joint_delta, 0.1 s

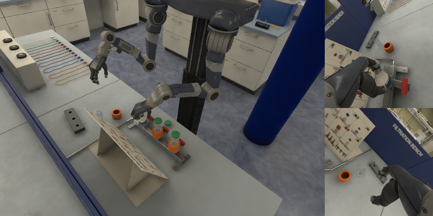R joints 25 13 0 114 22 -96 -30, 436 -284 217, 0 0 -100, 97 24 0, 57, tips 14 10 125, 24 82 126, 6 82 125, -10 40 66, -22 39 60. L joints 23 0 -41 103 19 -71 -32, 394 27 103, 0 1 -100, -64 77 1, 41, tips 15 -17 124, 24 -73 126, 6 -73 125, -10 -43 56, -22 -42 51. Torso joints 765. Base. Camera 874 627 895, -53 -50 -68, -71 70 4

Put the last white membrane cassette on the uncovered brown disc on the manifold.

R436522462454431559607499t500500500i500500500m500500500l500500500 L500500500499500500500503t500502500i500498500m500498500r500500500l500500500 B500500500
